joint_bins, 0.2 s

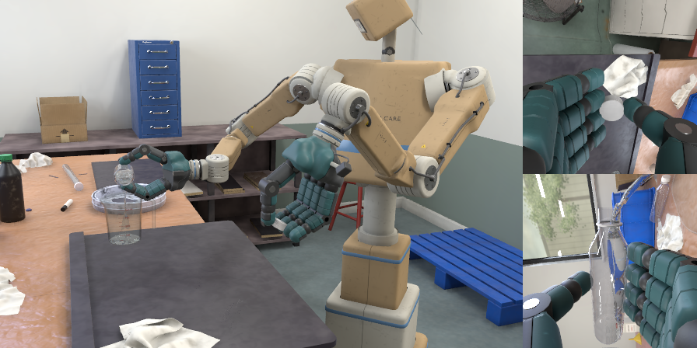R joints -27 55 121 135 65 105, 410 -654 266, 67 -74 1, 9 8 -99, 42, tips 0 -36 180, 43 32 183, 14 32 183, -14 32 183, -43 32 183. L joints 58 -6 78 16 -103 168, 675 -49 301, 36 -34 -87, 67 -55 49, 22, tips 0 30 180, 43 -17 184, 14 -17 184, -14 -17 184, -43 -17 184. Torso joints 591. Camera 1628 357 660, -87 -42 -25, -43 90 1

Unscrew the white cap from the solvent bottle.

127 129 129 129 129 129 45 128 128 128 128 128 128 128 128 128 128 128 128 128 128 128 128 128 128 128 128 128 10 128 128 128 128 128 128 128 128 128 128 128 128 128 128 128 128
